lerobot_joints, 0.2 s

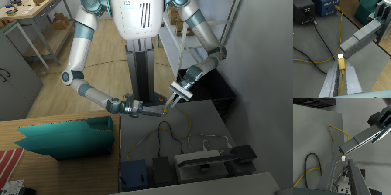R joints 31 32 -59 95 104 -34 -145, 543 49 114, 12 94 -32, 25 28 93, 28. L joints 21 40 -43 119 54 -59 18, 522 88 112, 31 -63 -71, -60 -71 37, 15. Torso joints 804. Base. Camera 1012 -55 788, -67 5 -74, 13 99 -5
{"right_j1.pos": 31.1, "right_j2.pos": 31.6, "right_j3.pos": -59.4, "right_j4.pos": 95.1, "right_j5.pos": 103.7, "right_j6.pos": -34.2, "right_j7.pos": -145.5, "right_grip.pos": 22, "left_j1.pos": 21.0, "left_j2.pos": 40.2, "left_j3.pos": -43.0, "left_j4.pos": 119.0, "left_j5.pos": 54.3, "left_j6.pos": -58.6, "left_j7.pos": 17.6, "left_grip.pos": 12, "t1.pos": 803.5, "forward.pos": 0.0, "left.pos": 0.0, "turn_left.pos": 0.0}

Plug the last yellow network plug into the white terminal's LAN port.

{"right_j1.pos": 30.6, "right_j2.pos": 33.6, "right_j3.pos": -57.5, "right_j4.pos": 95.6, "right_j5.pos": 105.9, "right_j6.pos": -36.0, "right_j7.pos": -147.1, "right_grip.pos": 22, "left_j1.pos": 20.6, "left_j2.pos": 39.8, "left_j3.pos": -41.5, "left_j4.pos": 119.2, "left_j5.pos": 47.2, "left_j6.pos": -61.2, "left_j7.pos": 23.7, "left_grip.pos": 0, "t1.pos": 803.5, "forward.pos": 0.0, "left.pos": 0.0, "turn_left.pos": 0.0}
